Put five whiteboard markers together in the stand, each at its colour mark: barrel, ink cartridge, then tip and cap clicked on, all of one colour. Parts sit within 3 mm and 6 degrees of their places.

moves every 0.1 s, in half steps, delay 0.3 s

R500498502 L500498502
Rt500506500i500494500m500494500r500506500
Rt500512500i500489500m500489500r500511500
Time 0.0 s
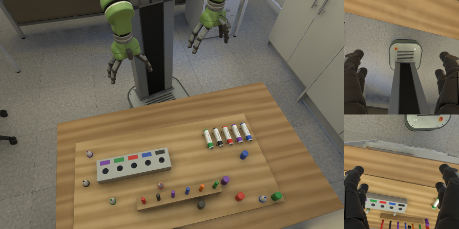C556 R463651402500600500590500544126t518426647i518574647m482574647r482426647e448616472 L539643435500600500410500456126t518574647i518426647m482426647r482574647e537605508

Rt500511500i500489500m500489500r500511500
Rt500509499i500490499m500490499r500510499
Rt500506500i500489500m500489500r500511500
Rt500505500i500489500m500489500r500511500
Rt500505500i500488500m500488500r500512500
Rt500507500i500489500m500489500r500511500
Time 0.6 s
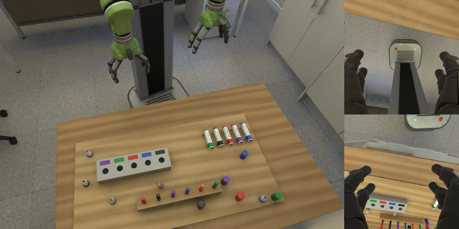C556 R463651402500600500590500544099t518442647i518557647m482557647r482443647e448616472 L539643435500600500410500456126t518574647i518426647m482426647r482574647e537605508

R499498504t500508500i500489500m500489500r500511500
Rt500508500i500488500m500488500r500512500
R499496504t500509500i500488500m500488500r500512500
Rt500509500i500488500m500488500r500512500
Rt500509500i500488500m500488500r500512500
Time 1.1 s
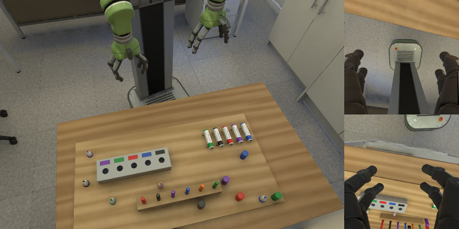C556 R463651402500600500590500544071t518452647i518540647m482540647r482460647e448616473 L539643435500600500410500456126t518574647i518426647m482426647r482574647e537605508

Rt500511500i500488500m500488500r500512500
Rt500512500i500494500m500494500r500506500
Rt500512500i500495500m500495500r500505500 B500500502
Rt500509500i500499500m500499500r500501500 B500499510
Rt500509497i500483495m500483495r500517495 B500497521
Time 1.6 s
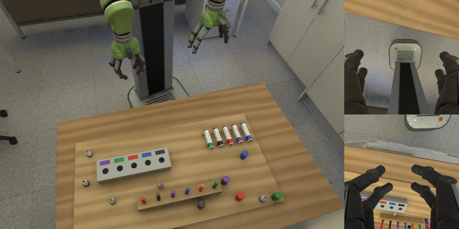C556 R463651402500600500590500544038t518469647i518523647m482523647r482477647e448615473 L539643435500600500410500456126t518574647i518426647m482426647r482574647e537605508

Rt500502500i500499500m500499500r500501500 B501496533
R500500502t500505499i500493498m500493498r500507498 B501495544
Rt500501501i500507502m500507502r500493502 L500500502 B501494554
Ri500505501m500505501r500495501 B501493562
Rt500499501 B502492569
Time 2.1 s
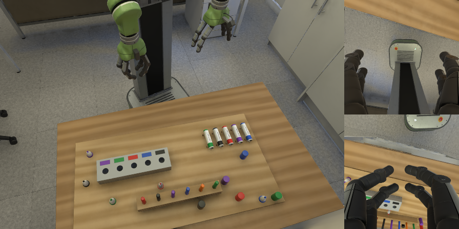C556 R472651400500600500586500552019t518480646i518515645m482515645r482485645e451616469 L545643440500600500414500448126t518574647i518426647m482426647r482574647e536605512

B502492575
B502491580
B502491582
B502490583
B502491582
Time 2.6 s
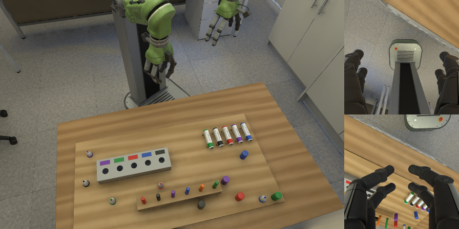C556 R498651398500600500570500572023t518480647i518520646m482520646r482480646e461616460 L558643455500600500430500429126t518574647i518426647m482426647r482574647e532605523

B502491580
B502492576
B501492571
B501493563
B501493555
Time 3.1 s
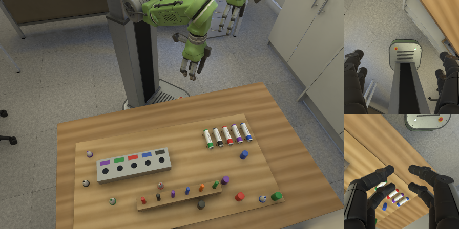C556 R527651404500600500546500589024t518480647i518520646m482520646r482480646e474616452 L569643476500600500454500411126t518574647i518426647m482426647r482574647e524605533

B501495546
B501496536
B500497524
B500498513
hold
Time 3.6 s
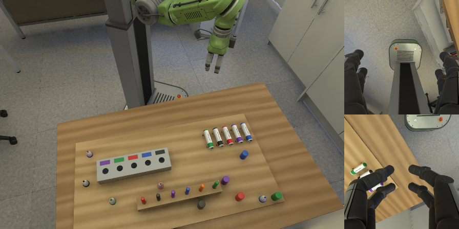C556 R545651412500600500529500596024t518480647i518520646m482520646r482480646e484616450 L572643491500600500471500404126t518574647i518426647m482426647r482574647e518605539

hold
hold
hold
hold
R500498498500496500500
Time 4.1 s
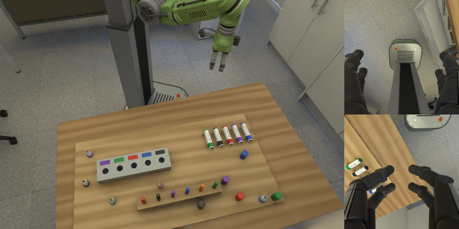C556 R547651414500600500527500596024t518480647i518520646m482520646r482480646e485616449 L573643492500600500473500404126t518574647i518426647m482426647r482574647e517605539

R504498493500490500500
R511496486498480500500
R517494479498468500500
R523490470496456499500e529496482
R529488464496448499500e536498477
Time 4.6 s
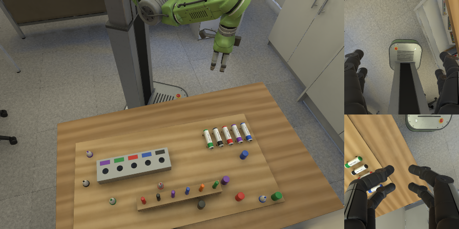C556 R548650412500600500520500598024t518480647i518520646m482520646r482480646e486615448 L573643492500600500473500404126t518574647i518426647m482426647r482574647e517605539

R533484456496440499500e541494472
R536478449494434499500e544486469
R537474445494428501500e544486467
R536470443494422501500e545482465
R534468440493418503500e546480461
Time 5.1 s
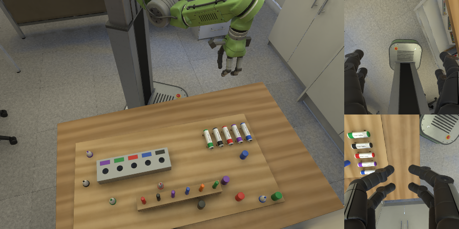C556 R556647401501600497471503596024t518480647i518520646m482520646r482480646e496613442 L573643492500600500473500404126t518574647i518426647m482426647r482574647e517605539

R533464438491418502500e544476461
R530460439491420504500e539472464 Le500502500
R527456443491422504500
R523456446493426505500
R518458449493432505500e530472466
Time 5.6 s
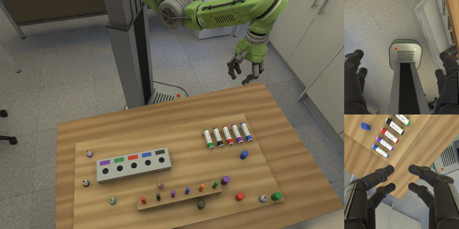C556 R566639385501600492416505554024t518480647i518520646m482520646r482480646e507606432 L573643492500600500473500404126t518574647i518426647m482426647r482574647e516605539

R514460456493438505500
R510464463493446505500
R509468469495456503500
R505474479495466503500
R501482486496478501500e508492492
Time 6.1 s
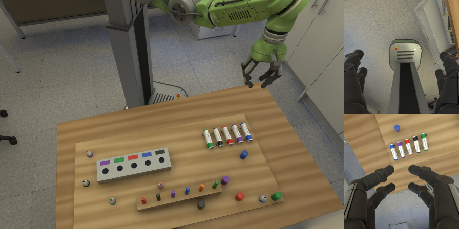C556 R571629372502599488400502497024t518480647i518520646m482520646r482480646e514597424 L573643492500600500473500404126t518574647i518426647m482426647r482574647e517605539

R499490494498488502500e505500495
Re505500497
hold
hold
hold
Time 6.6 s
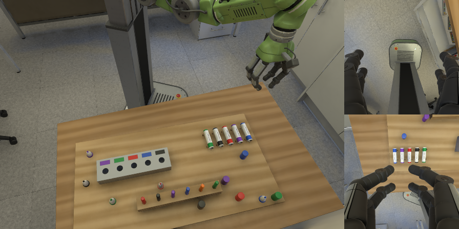C556 R572625368503599486402500479024t518480647i518520646m482520646r482480646e516595422 L573643492500600500473500404126t518574647i518426647m482426647r482574647e517605539

hold
hold
R499498504
hold
hold
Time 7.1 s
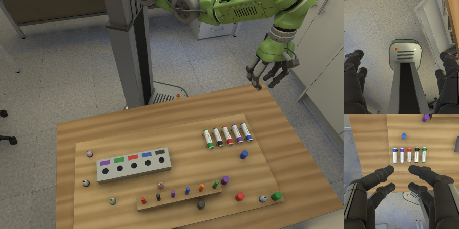C556 R572625368503599486402500479024t518480647i518520646m482520646r482480646e516595422 L573643492500600500473500404126t518574647i518426647m482426647r482574647e517605539

hold
L498500502
R497506503e500512500 L498508502e500506500
R497518503e500524500 L498520502e500518500
R497532503e500536498 L499532504e500532500
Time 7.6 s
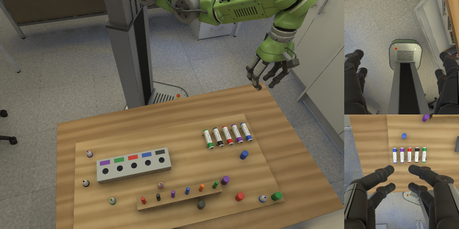C556 R572625368503599486402500479024t518480647i518520646m482520646r482480646e516595422 L573643492500600500473500404126t518574647i518426647m482426647r482574647e517605539

R500540502e500542498 L500542502e502542498
R500550502e500550500 L500552502e500552500
R500556502e500554500 L498556502e500556500
R498554502e500554500 L497552503e500554500
R498546502e500548500 L498546502e500548500
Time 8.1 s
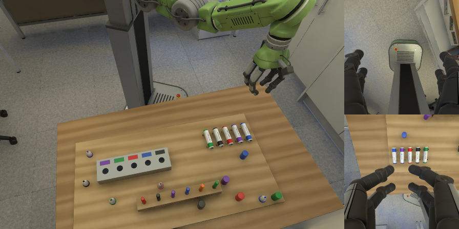C556 R572635369503599486402500479024t518480647i518520646m482520646r482480646e516604422 L573653492500600500473500404126t518574647i518426647m482426647r482574647e516614539

R497542503e500546500 L498544502e500544498
R497542503e500544500 L498544502e502544498
R498542502e500544500 L499544504e502544498
R500542502e500544498 L500542502e500544500
R500542502e502544498 L500542502e500544500
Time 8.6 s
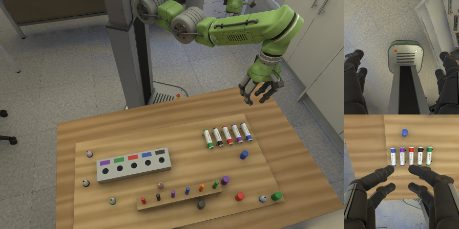C556 R572648369503599486402500479024t518480647i518520646m482520646r482480646e516617422 L572665492500600500473500404126t518574647i518426647m482426647r482574647e516627539

R500540502e500544500 L498542502e500544498
R498540502e500544500 L498542502e500544500
R497540503e500544500 L498542502e500542500
R497542503e500544500 L499542504e500542500
R500540502e500542500 L500540502e502542498
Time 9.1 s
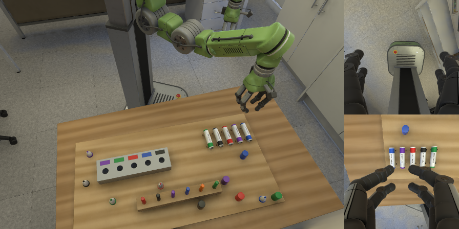C556 R572659368503599486402500479024t518480647i518520646m482520646r482480646e516628422 L573677492500600500473500404126t518574647i518426647m482426647r482574647e516638539

R500538502e500540498 L500538502e502540498
R500528502e502534498 L498530502e502534498
R498518502e502524498 L498520502e502524498
Re500510498
hold
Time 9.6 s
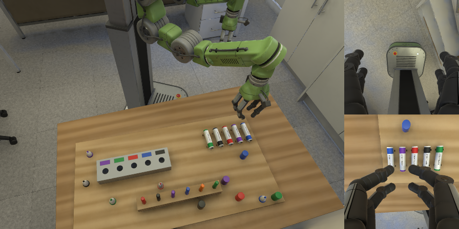C556 R572669369503599487402500479024t518480647i518520646m482520646r482480646e516639422 L573687492500600500473500404126t518574647i518426647m482426647r482574647e516648539

Re502500498 Le502500498
hold
hold
R500484502502500500500
R500468500506500499500
